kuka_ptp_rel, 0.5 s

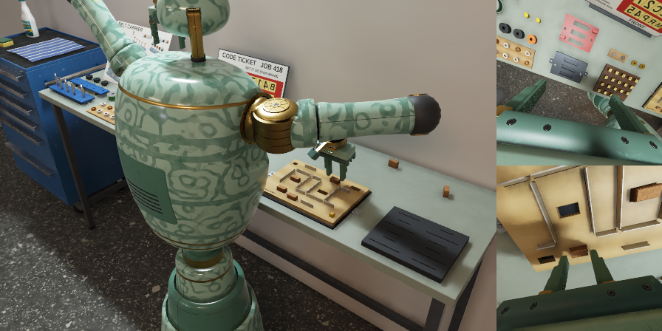R joints 102 51 -121 129 86 -77 106, 387 -214 929, 19 0 -98, -1 100 0, 38. L joints 16 134 -9 106 164 -100 45, 336 460 1234, 0 0 -100, 15 -99 0, 110. Torso joints 362. Base. Camera -629 -773 1692, 62 57 -54, 66 -75 -3

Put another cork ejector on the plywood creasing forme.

R: PTP_REL {A1 1.10, A2 0.77, A3 4.52, A4 -15.91, A5 15.24, A6 2.61, A7 -44.60}
R: GRIP(28.9)
